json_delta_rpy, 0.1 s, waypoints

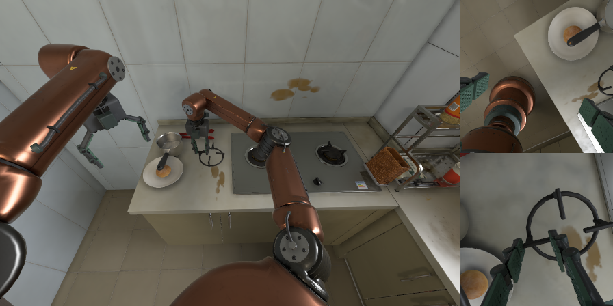R 671 -414 96, 0 0 -100, -80 -61 0, 43. L 636 -111 352, 0 0 -100, 0 -100 0, 138. Camera 132 -58 780, 46 -48 -75, -72 -69 0

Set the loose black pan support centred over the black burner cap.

{"right": {"position": {"x": -27.5, "y": -35.8, "z": 3.9}, "rotation": {"roll": -0.1, "pitch": 0.5, "yaw": 0.3}, "grip": 0.22}, "left": {"position": {"x": 0.1, "y": -0.1, "z": 0.4}}}
